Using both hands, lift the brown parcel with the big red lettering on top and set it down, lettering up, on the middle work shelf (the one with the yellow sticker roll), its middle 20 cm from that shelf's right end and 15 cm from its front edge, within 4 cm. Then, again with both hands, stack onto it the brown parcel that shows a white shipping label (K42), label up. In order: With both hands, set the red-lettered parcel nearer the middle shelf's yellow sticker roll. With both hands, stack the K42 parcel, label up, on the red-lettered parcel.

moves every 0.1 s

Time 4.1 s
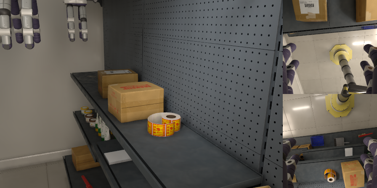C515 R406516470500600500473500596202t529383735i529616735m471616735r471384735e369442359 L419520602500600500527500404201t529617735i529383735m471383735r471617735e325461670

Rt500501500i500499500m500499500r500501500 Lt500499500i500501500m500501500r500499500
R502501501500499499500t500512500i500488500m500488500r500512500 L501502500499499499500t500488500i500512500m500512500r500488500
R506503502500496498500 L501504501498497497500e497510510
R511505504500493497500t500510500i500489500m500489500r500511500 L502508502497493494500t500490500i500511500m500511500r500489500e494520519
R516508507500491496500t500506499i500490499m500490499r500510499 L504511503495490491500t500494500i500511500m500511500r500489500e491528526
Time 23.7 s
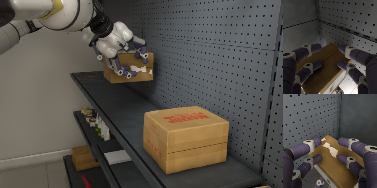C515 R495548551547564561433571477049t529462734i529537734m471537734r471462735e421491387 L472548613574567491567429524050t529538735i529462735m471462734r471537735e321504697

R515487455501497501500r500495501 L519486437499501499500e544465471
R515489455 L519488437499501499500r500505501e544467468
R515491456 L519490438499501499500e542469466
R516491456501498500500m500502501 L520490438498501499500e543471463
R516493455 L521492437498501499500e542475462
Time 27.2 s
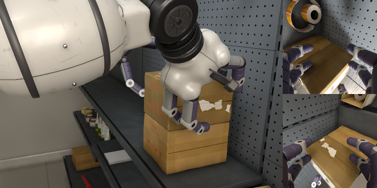C515 R547551415544564563434571474113t529430735i529569735m471584733r471417734e403526323 L520550482575566492565429526112t529570735i529431735m471420734r471582733e398480589

R477489471m500501500r500497500e479497476 L464490505t500510500m500495500r500503500
R469488469m500488502r500510502e473498471 L457488501m500508501r500490502
R463490471r500510501e469500469 L454490497
R459491474i500501500m500494500 L453490491
R457491476m500497500 L452490488m500502500r500498500e486480496
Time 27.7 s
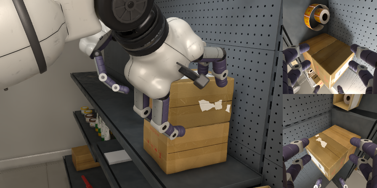C515 R529545400545563563435572475125t529425734i529575734m471576734r471424734e388525307 L496545480576565491565428527124t529575735i529425735m471424734r471576735e391470596

R457490476 L453490488e485479493
R459491477 L454491488
R461492478 L456492489
R465493481 L462493490
R471494485 L469493492
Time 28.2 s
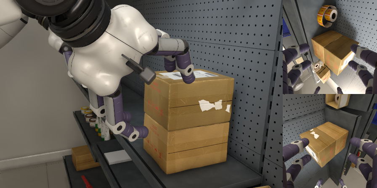C515 R508541389546563563435572475125t529424734i529575734m471575734r471424734e369528293 L473540475576565491565428526124t529575735i529425735m471424734r471575735e384461595

R480496490 L478496494e492489493
R487498493 L485498496e494492494
R494499496 L493498498
hold
R501500501
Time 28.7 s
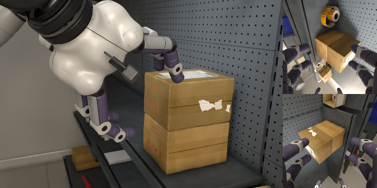C515 R503540386544564563435571474125t529424734i529575734m471575734r471424734e364529291 L468540473575566492565429526124t529575735i529425735m471424734r471575735e381458593

hold
hold
R500500500
L500500500
hold
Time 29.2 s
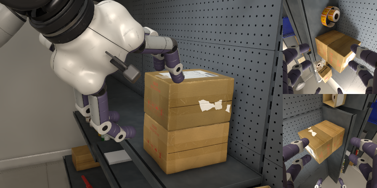C515 R503540386544564563435571474125t529424734i529575734m471575734r471424734e365529291 L468540473574566492566429526124t529575735i529425735m471424734r471575735e381458593

hold
hold
hold
hold
hold
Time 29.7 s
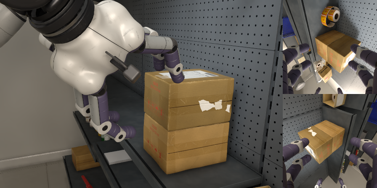C515 R503540386544564563435571474125t529424734i529575734m471575734r471424734e365529291 L468540473574566492566429526124t529575735i529425735m471424734r471575735e381458593

done
